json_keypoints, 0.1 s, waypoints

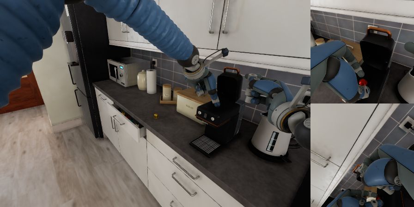R 776 -133 402, 63 78 0, 78 -63 0, 0, tips 53 128 142, 37 173 196, 9 64 103, -18 60 95. L 857 -71 286, 8 -50 -86, -99 -15 0, 19, tips 26 -44 198, 28 -106 200, 11 -72 102, -18 -68 90. Camera 111 22 594, 87 25 -43, 27 -96 0
{"right": {"points": [700.7, -226.3, 401.5, 767.9, -126.5, 402.1, 783.6, -139.0, 402.0], "thumb": [53.5, 127.8, 141.5], "index": [37.3, 173.4, 196.1], "middle": [9.3, 64.0, 103.3], "ring": [-17.9, 59.8, 94.8]}, "left": {"points": [848.1, -11.0, 389.9, 838.1, -73.5, 286.2, 876.3, -67.6, 286.1], "thumb": [26.2, -44.2, 197.7], "index": [28.3, -105.9, 199.7], "middle": [11.2, -71.6, 101.6], "ring": [-18.3, -67.7, 90.3]}}

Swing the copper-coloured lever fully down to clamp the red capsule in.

{"right": {"points": [700.0, -225.6, 402.3, 767.8, -126.1, 402.5, 783.3, -138.7, 402.5], "thumb": [52.7, 129.8, 139.4], "index": [37.8, 172.8, 196.8], "middle": [9.3, 64.0, 103.2], "ring": [-17.8, 60.0, 95.6]}, "left": {"points": [847.6, -7.1, 408.1, 838.2, -70.0, 304.6, 876.1, -64.1, 304.6], "thumb": [26.4, -43.9, 197.8], "index": [28.3, -106.6, 199.7], "middle": [11.3, -68.8, 112.2], "ring": [-18.2, -64.8, 104.2]}}
